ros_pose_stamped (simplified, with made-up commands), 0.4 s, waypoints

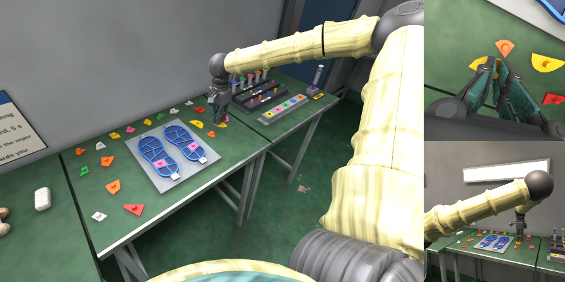R 703 -460 941, -1 0 -100, 98 22 -1, 7. Base. Camera 120 -46 1481, 61 -39 -69, -54 -84 0
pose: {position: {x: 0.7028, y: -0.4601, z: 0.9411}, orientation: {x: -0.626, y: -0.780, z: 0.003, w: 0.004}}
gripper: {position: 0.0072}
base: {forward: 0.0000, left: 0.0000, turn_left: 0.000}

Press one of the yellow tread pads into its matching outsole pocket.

pose: {position: {x: 0.7573, y: -0.3747, z: 0.9422}, orientation: {x: -0.874, y: -0.486, z: 0.002, w: 0.006}}
gripper: {position: 0.0002}
base: {forward: -0.0001, left: 0.0000, turn_left: 0.000}
